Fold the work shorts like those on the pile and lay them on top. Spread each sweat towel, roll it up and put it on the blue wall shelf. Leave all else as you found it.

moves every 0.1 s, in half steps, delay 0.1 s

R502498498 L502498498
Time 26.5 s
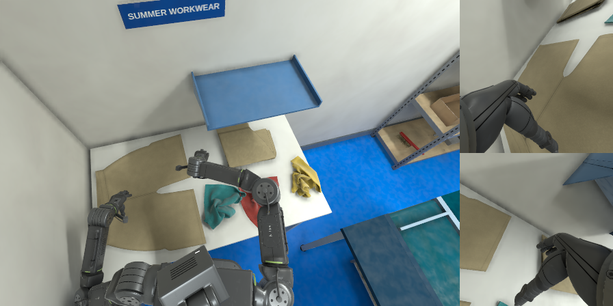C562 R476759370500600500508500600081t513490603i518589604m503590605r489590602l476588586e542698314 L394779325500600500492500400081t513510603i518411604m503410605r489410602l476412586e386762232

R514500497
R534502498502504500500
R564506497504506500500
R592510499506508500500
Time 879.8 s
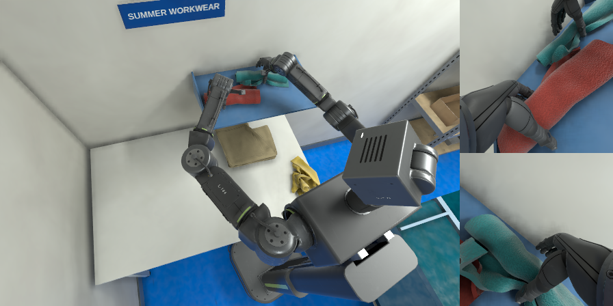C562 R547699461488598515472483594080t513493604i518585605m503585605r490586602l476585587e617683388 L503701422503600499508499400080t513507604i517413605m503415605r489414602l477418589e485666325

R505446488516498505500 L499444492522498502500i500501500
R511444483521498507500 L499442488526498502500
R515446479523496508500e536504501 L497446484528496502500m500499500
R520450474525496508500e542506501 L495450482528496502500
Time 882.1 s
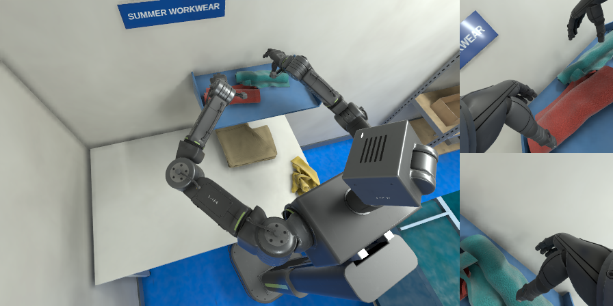C562 R551684454480591538471458586067t513500604i518579606m503580605r490581602l476584588e630686388 L502685418501596529511528405069t513501605i517421605m503419606r489420602l477424591e475667314

R502500442519496509500t500513500i500489500m500488500r500489500l500491504 L510496465508502501500t500490500i500512500m500511500r500513500l500505500
R501500432521494509500t500511500i500488500m500488500r500489500l500493503 L511496461510502501500t500490500i500505500m500511500r500506500
R501498428523494508500t500505500i500498500m500499500r500493500l500490501 L511496459510502499500t500496500i500505500m500505500r500505500l499501500
R501500428523494508500t500501500i500499500m500499500r500499500l500497500 L511496459510502499500t500497500i500503500m500504500
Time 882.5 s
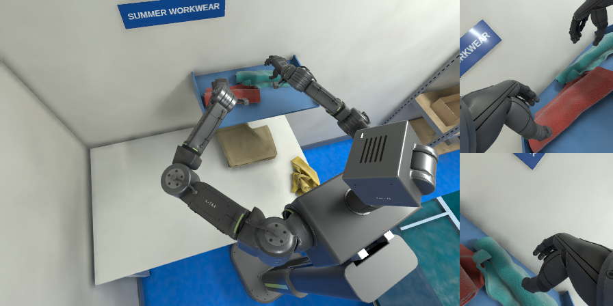C562 R552684444475585547471447580041t513513604i518566606m503566605r490568602l477573592e635692384 L503685412500594534510533406046t513490605i517431605m503432606r489432602l477430592e471668309

R501500430523494508500i500499500m500499500r500496500l500496500 L513496459510504499500i500501500l500502500
R501502430521494509500t500504500i500495500l500495500 L513498459510504499500t500494499i500503500m500503499
R501500430523494508500t500501500i500498500r500498500l500498500e526528476 L513496459510502499500t500501500i501500500m500501500
R501500430523494508500t500502500i500499500r500499500l500497500e526526476 L513496459510502499500t500496500i500503500m500502500
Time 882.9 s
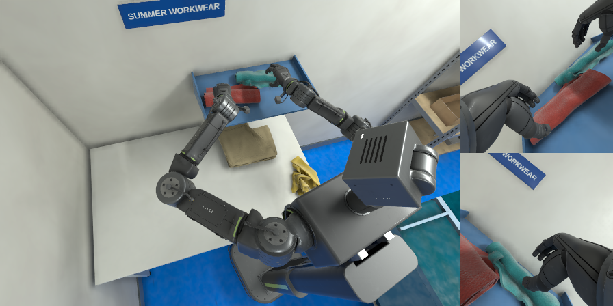C562 R551684433469577557471436571038t513514604i518564606m503566605r490564602l477567592e640697380 L505684406501592539508539408040t513487604i518434605m503434605r489433602l477432592e469670304

R501500432523494508500t500506499i500496499m500498499l500498500e522526476 L511496459510502499500t500501500i501500500m500499500
R502502440519494509500t500501500i500499500m500499500e516524477 L512498465i499500500m500499500
R501500454515496507500t500504500i500496500m500498500e513518483 L508498471506502500500t500501500i500499500m500499500
R500500470t500498500i500501500e507510489
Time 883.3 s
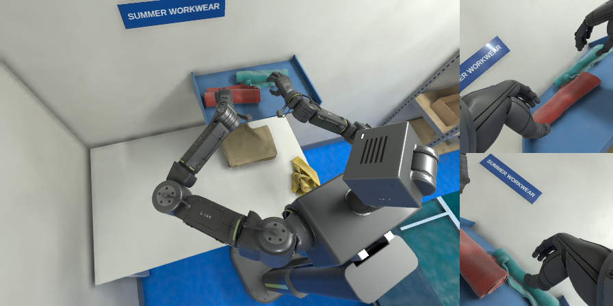C562 R551684424464568564472427562034t513517604i518562605m503564605r490564602l477565592e644701376 L507684400502590543508543410041t513487605i517434605m503434605r489433602l477432592e467672299

Rt500498500e502504496
hold
hold
hold
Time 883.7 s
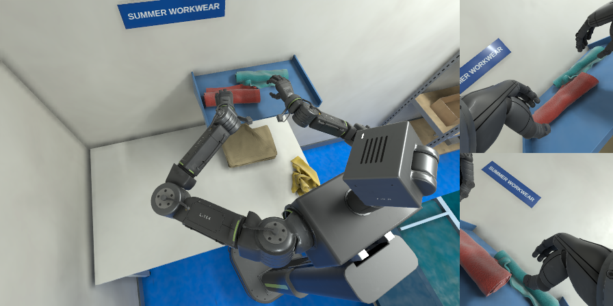C562 R551684422463567565473426561035t513515604i518563605m503563605r490564602l477565592e644701376 L507684400502590544507544410041t513488605i518434605m503434605r489433602l477432592e466672298

B500500499
L502498496 B498501494
B495502483
B492503470
B489505458
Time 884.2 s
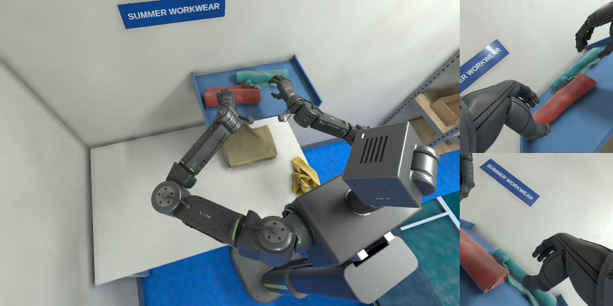C562 R556684422466567566475426562035t513515604i518563605m503563605r490564602l477565592e649701371 L511684401504590544504544410041t513488605i518434605m503434605r489433602l477432592e468672302

B486506448
B484507440
B483508433
B482509428
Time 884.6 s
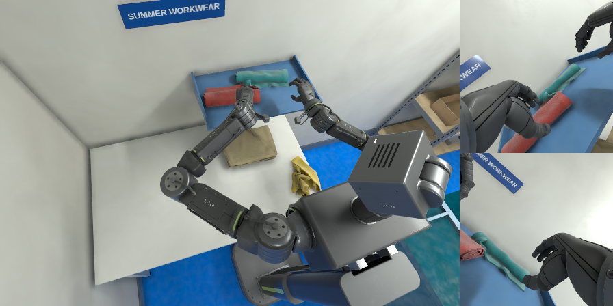C562 R581684418477567571486426565035t513515604i518563605m503563605r490564602l477565592e665701351 L534684405511590543489544411041t513488605i518434605m503434605r489433602l477432592e474672316

B481510425
B480510425
B480509426
B482508429
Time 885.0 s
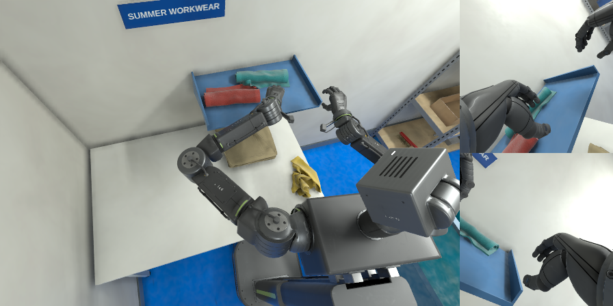C562 R614684407494567574501426567035t513515604i518563605m503563605r490564602l477565592e680701322 L564684405520590539469544416041t513488605i518434605m503434605r489433602l477432592e486672332

B483508435
R500500500 B485507443
B487506452
B490505462
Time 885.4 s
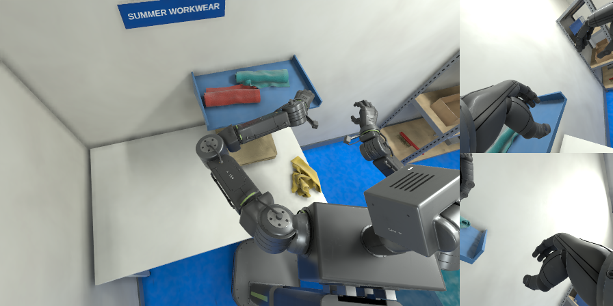C562 R638684392508567574514426565035t513515604i518563605m503563605r490564602l477565592e687701298 L589684399527590535453544423041t513488605i518434605m503434605r489433602l477432592e498672342

B493503473
B497501486
hold
hold
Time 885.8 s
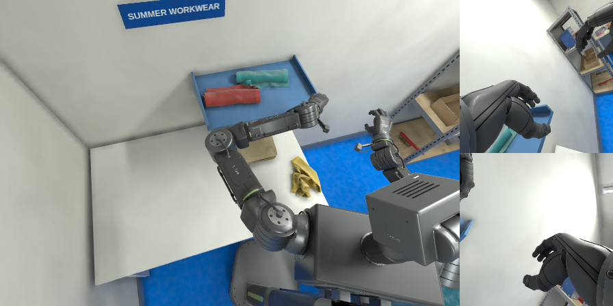C562 R646684385513567573518426564035t513515604i518563605m503563605r490564602l477565592e688701291 L598684396530590533448544427041t513488605i518434605m503434605r489433602l477432592e502672345

hold
hold
hold
hold
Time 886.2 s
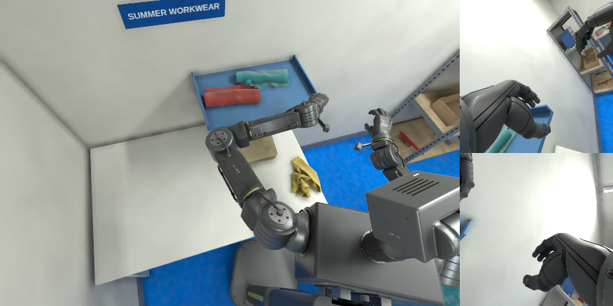C562 R646684386513567573518426564035t513515604i518563605m503563605r490564602l477565592e688701291 L598684397530590533448544426041t513488605i518434605m503434605r489433602l477432592e501672344

hold
hold
hold
R500506498e500508502 L500506498e502508500
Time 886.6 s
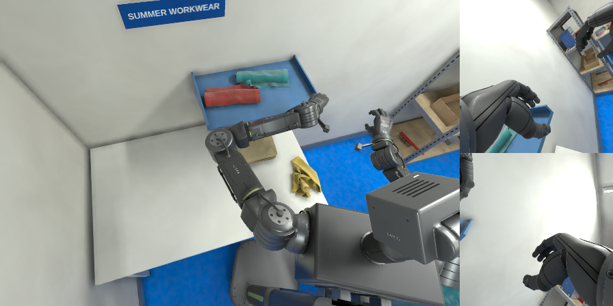C562 R646684386513567573518426564035t513515604i518563605m503563605r490564602l477565592e688701291 L598684397530590533448544426041t513488605i518434605m503434605r489433602l477432592e501672344

R500518496e500520502 L500518496e502520500
R500536496e500538502 L500536496e502538500
R500550496e498550500 L500550498e502552500
R500564498e498560496 L500564498e500560498
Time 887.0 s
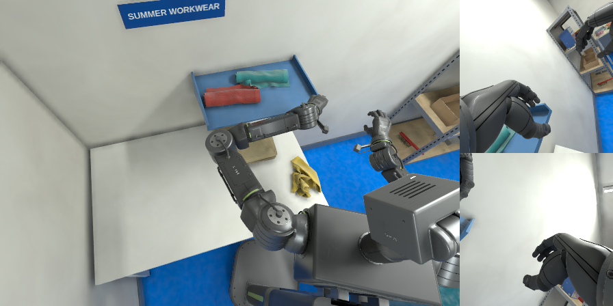C562 R646688386513567573518426564035t513515604i518563605m503563605r490564602l477565592e688706291 L598688396530590533448544426041t513488605i518434605m503434605r489433602l477432592e501677344

R500566498e498560496 L500566498e500562498
R500560498e498558498 L498560498e500560500
R500554498e498556502 L498554496e502556500
R500554496e498556502 L498554496e502556500
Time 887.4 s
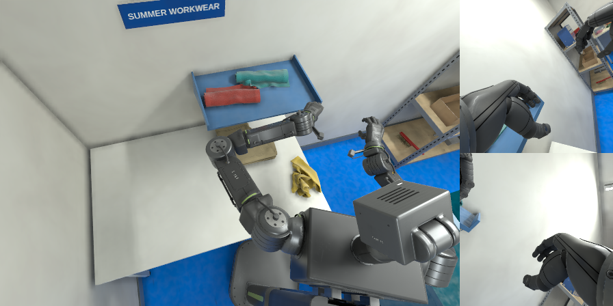C562 R646698386513567573518426564035t513515604i518563605m503563605r490564602l477565592e688716290 L598698397530590533448544426041t513488605i518434605m503434605r489433602l477432592e501687344

R498552496e498554502 L500552496e502554502
R498552498e498552502 L500552498e502554502
R500550498e500550502 L500550498e502552502
R500550498e500552502 L500550498e502552502
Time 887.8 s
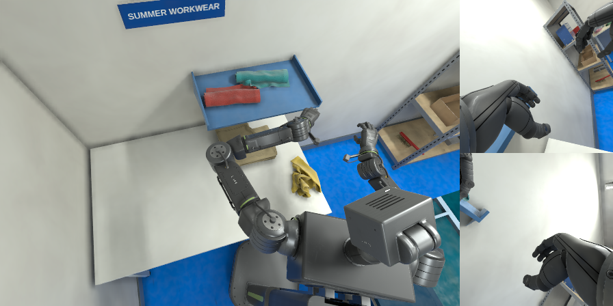C562 R646707386513567573518426564035t513515604i518563605m503563605r490564602l477565592e688725290 L598707397530590533448544426041t513488605i518434605m503434605r489433602l477432592e501696344

R500548498e500552504 L500548498e502552502
R500538498e501548508 L500538498e502548504
R500524498e501534508 L500524498
hold
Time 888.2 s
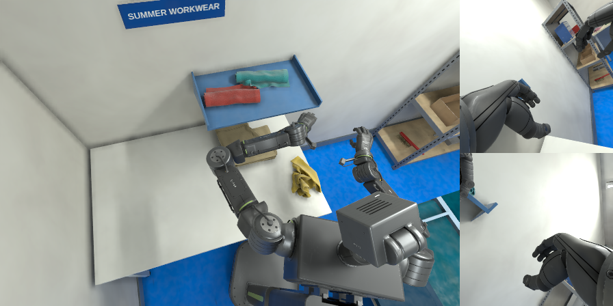C562 R646715386513567573518426564035t513515604i518563605m503563605r490564602l477565592e688733291 L598715397530590533448544426041t513488605i518434605m503434605r489433602l477432592e501704344

hold
hold
R497512492498502500500 L502512496498504502500
R495526486494506502500 L504528496498508502500
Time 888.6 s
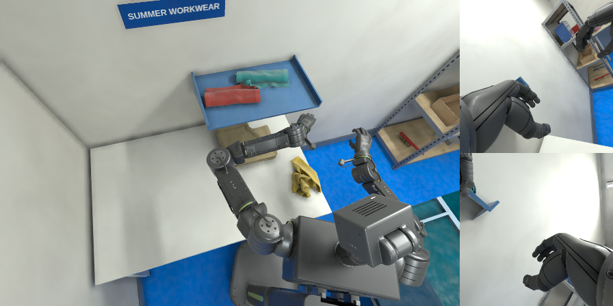C562 R646716386513567573518426564035t513515604i518563605m503563605r490564602l477565592e688734291 L598716397530590533448544426041t513488605i518434605m503434605r489433602l477432592e501704345

R493546480490510505500 L508548493496514504500
R492560474488512505500 L510562493494518506500
R490570471486514505500e466544476 L512570493493522509500
R490572469484514505500e448558470 L512574493493522509500
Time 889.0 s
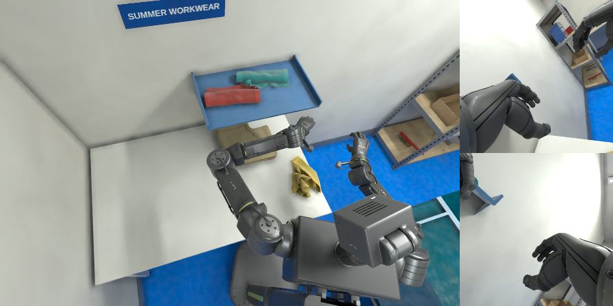C562 R645724383515571569523430567035t513515604i518563605m503563605r490564602l477565592e685739288 L599724396530591528441540430041t513488605i518434605m503434605r489433602l477432592e502707344

R490574467484516505500e431570463 L512576493493524509500
R490574467484516505500e423572457 L512576493493522509500
R490574467484516505500e416568454 L512578495493522509500
R490574467484516505500e412562450 L512578495493522509500
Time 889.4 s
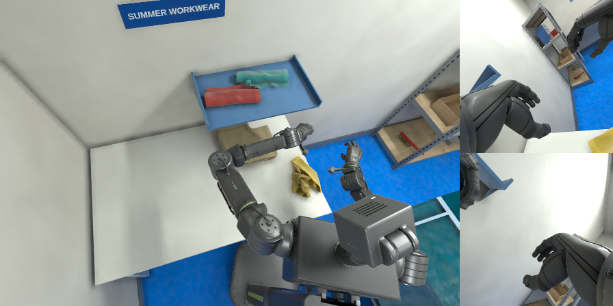C562 R643736378518577561531437571035t513515604i518563605m503563605r490564602l477565592e673750281 L601737395528594520430534437041t513488605i518434605m503434605r489433602l477432592e503709344

R488576467484516505500e408556448 L512576497493524509500
R488576467484516505500e404550447 L512576497493524509500
R488574467484516507500e402544445 L510576499493522509500
R490574467484516507500e414532452 L508576499493522509500
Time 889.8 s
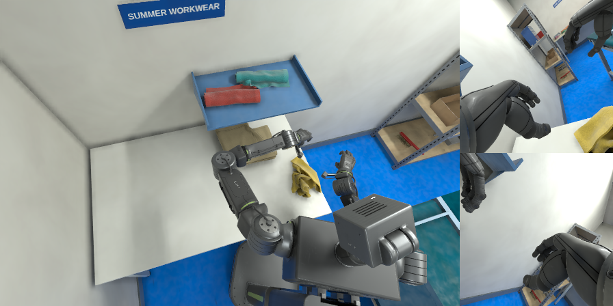C562 R642749372521583552540444573035t513515604i518563605m503563605r490564602l477565592e658759272 L603750395525596512421528445041t513488605i518434605m503434605r489433602l477432592e506711345

R490574467482516507500 L510576501495520508500
R490574467481516509500 L510576501495518508500
R490574467479516512500 L510578501497516510500
R488572467479516514500 L510578501497516510500
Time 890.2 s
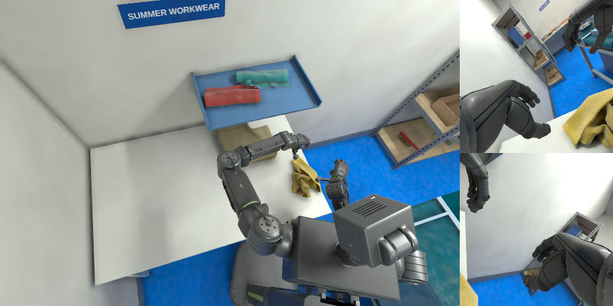C562 R640762367521589541549454574035t513515604i518563605m503563605r490564602l477565592e649762266 L604763395522598506414522454041t513488605i518434605m503434605r489433602l477432592e512713346

R487572465479518514500e446508474 L508576501497514510500
R487570465481518513500e440506472 L508576501497514508500
R487572465481516513500e444504474 L508576501497514508500
R488570467481516513500e446502478 L508576501497514508500
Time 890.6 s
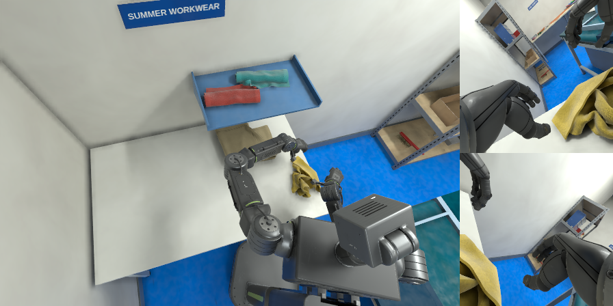C562 R638774361517594529559467573035t513515604i518563605m503563605r490564602l477565592e640763261 L606776395516599502409516461041t513488605i518434605m503434605r489433602l477432592e519718346

R490560471483514513500e455500485 L508564501497514508500
R492548476487512509500 L506550500499510508500
R495528484 L504530500
R497514492496504502500 L502514498500502502500
